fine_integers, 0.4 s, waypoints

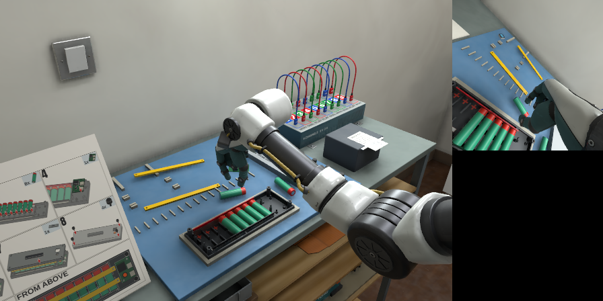R 595 -386 84, -7 -5 -100, 99 -11 -7, 15, tips 15 26 124, 15 69 125, 6 44 74, -10 40 66, -21 39 59. Base. Camera 124 170 595, 57 -64 -51, -75 -66 -1
59485,-38581,8358,-23246,-20921,1352,1542,1505,2568,12404,1526,6852,12525,648,4367,7403,-1022,4022,6558,-2130,3941,5913,0,0,0

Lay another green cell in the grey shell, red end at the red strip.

61112,-40230,7094,-26973,-16059,33,1520,1521,2525,12409,1473,6873,12554,640,4345,7374,-1029,4014,6560,-2104,3966,5862,-5,-2,0
